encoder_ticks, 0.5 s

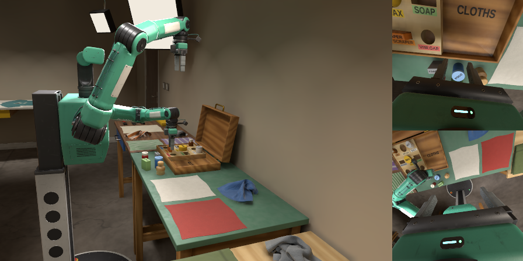R joints 156 9 -125 70 -25 102 -134, 499 -44 606, 0 0 -100, 0 -100 0, 110. L joints 70 46 -69 116 80 -102 66, 515 200 126, 0 0 -100, 0 -100 0, 48. Torso joints 650. Base. Camera 150 -1482 648, 29 93 -24, 96 -29 3
3826,2152,629,2841,1762,3211,526,110,2840,2566,1267,3362,2956,888,2800,48,650,0,0,2048

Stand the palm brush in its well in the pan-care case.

3826,2152,629,2838,1763,3213,525,110,2891,2465,1183,3452,2981,904,3007,48,649,0,0,2048
